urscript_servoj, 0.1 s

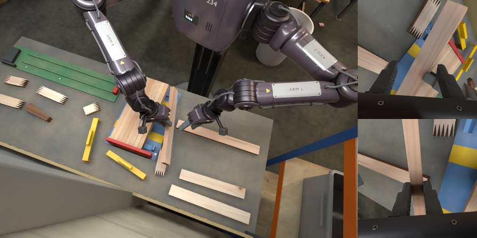R joints 91 14 -106 84 -52 23 -45, 454 88 145, -21 44 -87, 44 -75 -49, 18. L joints 87 77 -100 135 -48 -19 15, 428 175 187, 43 -33 -84, 70 -46 55, 59. Torso joints 798. Base. Camera 699 261 933, -35 -17 -92, -57 82 6
servoj([1.5796, 0.2480, -1.8549, 1.4615, -0.9085, 0.3946, -0.7914]) # right
rq_move(213) # right
servoj([1.5153, 1.3412, -1.7379, 2.3509, -0.8441, -0.3256, 0.2567]) # left
rq_move(117) # left
set_torso([0.798])
set_base([0.000, 0.000, 0.0000])

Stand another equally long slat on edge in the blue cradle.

servoj([1.6111, 0.2521, -1.8667, 1.5366, -0.9645, 0.2943, -0.6986]) # right
rq_move(254) # right
servoj([1.5484, 1.2292, -1.6991, 2.1841, -1.0154, -0.3003, 0.4577]) # left
set_base([0.000, 0.000, 0.0001])
